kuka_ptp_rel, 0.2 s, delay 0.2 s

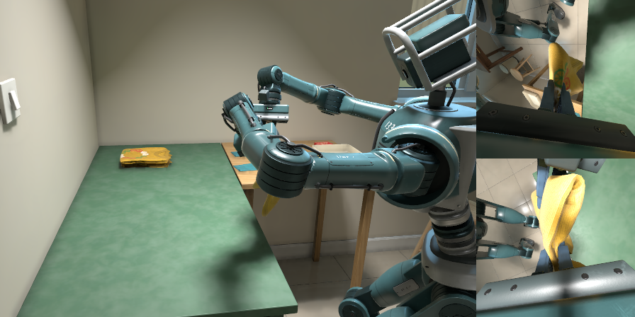R joints 95 10 -72 77 108 -93 -44, 446 65 273, -18 36 -91, 90 43 -1, 10. L joints 101 54 -88 103 130 -83 159, 403 144 248, -23 -53 -82, 90 21 -38, 8. Torso joints 316. Base. Camera 13 1096 616, 43 -84 -33, -88 -47 3

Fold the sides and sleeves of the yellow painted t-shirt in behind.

R: PTP_REL {A1 -2.25, A2 3.44, A3 1.36, A4 3.61, A5 0.68, A6 4.36, A7 3.00}
R: GRIP(7.1)
L: PTP_REL {A1 2.48, A2 -3.93, A3 -0.56, A4 -2.58, A5 -1.69, A6 -4.67, A7 0.29}
L: GRIP(5.0)
SET_torso({t1 -2.0})
